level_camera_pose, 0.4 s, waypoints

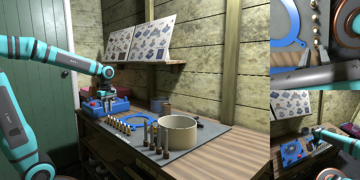R -173 299 998, 0 100 1, -70 1 -71, 26. Camera 391, -1 18 98, 100 4 0
R457575500500600501430501429026

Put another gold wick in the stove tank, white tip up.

R458577496500600500430500429026
